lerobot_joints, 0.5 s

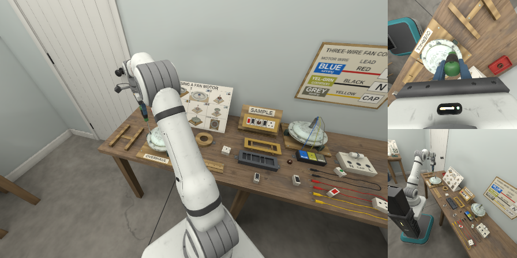R joints 5 37 72 0 71 -90, 692 -58 227, 0 0 -100, 100 -9 0, 31. Torso joints 466. Base. Head -35 43. Camera -8 102 706, 60 -42 -68, -57 -82 0
{"j1.pos": 5.3, "j2.pos": 37.1, "j3.pos": 71.8, "j4.pos": 0.0, "j5.pos": 71.0, "j6.pos": -90.3, "grip.pos": 28, "t1.pos": 466.4, "forward.pos": 0.0, "left.pos": 0.0, "turn_left.pos": 0.0, "pan.pos": -34.8, "tilt.pos": 42.6}

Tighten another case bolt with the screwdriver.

{"j1.pos": 5.2, "j2.pos": 37.6, "j3.pos": 72.5, "j4.pos": 0.0, "j5.pos": 69.7, "j6.pos": -96.7, "grip.pos": 20, "t1.pos": 466.2, "forward.pos": -0.3, "left.pos": 0.0, "turn_left.pos": 0.0, "pan.pos": -34.8, "tilt.pos": 42.6}
